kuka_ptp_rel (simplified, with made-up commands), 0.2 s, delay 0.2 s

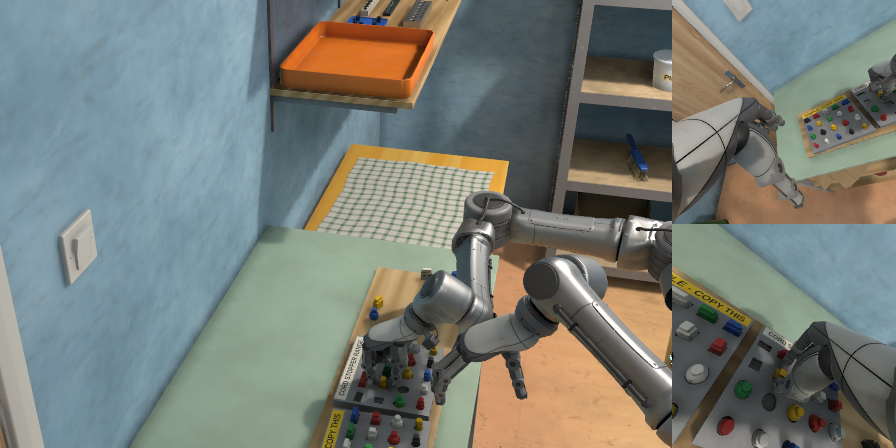R joints 83 40 -74 108 55 -94 100, 680 -50 41, -3 1 -100, 96 -28 -3, 5, tips 16 37 134, 17 67 135, 7 48 68, -11 46 61. L joints 105 82 -67 106 -88 85 -131, 549 247 278, 0 0 -100, -100 0 0, 104, tips 9 10 133, 25 -112 135, 6 -113 135, -11 -113 131. Torso joints 501. Base. Camera 751 1284 1164, 2 -86 -50, -100 -2 1

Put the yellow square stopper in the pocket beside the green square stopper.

R: PTP_REL {A1 0.65, A2 0.20, A3 0.62, A4 0.25, A5 0.83, A6 -0.65, A7 -0.17}
R: GRIP(11.7)
R: SET_thumb({thumb_x -1.0, thumb_y -2.7, thumb_z 0.0})
R: SET_index({index_x 0.0, index_y 4.2, index_z -0.1})
L: PTP_REL {A1 0.02, A2 0.04, A3 0.02, A4 0.06, A5 0.01, A6 0.01, A7 0.03}
